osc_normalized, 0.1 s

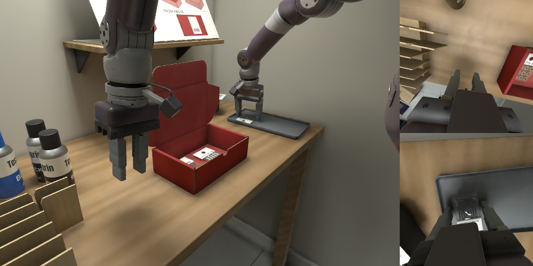R 582 -347 19, 2 -18 -98, -99 -15 1, 70. L 473 247 103, 0 10 -99, 0 -99 -10, 31. Base. Camera 129 446 347, 60 -68 -41, -75 -67 2

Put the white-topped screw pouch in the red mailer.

[-0.003, 0.004, -0.001, 0.000, 0.000, 0.000, -0.43, 0.000, 0.000, 0.000, 0.000, 0.000, 0.000, 0.34, 0.000, 0.000, 0.000]
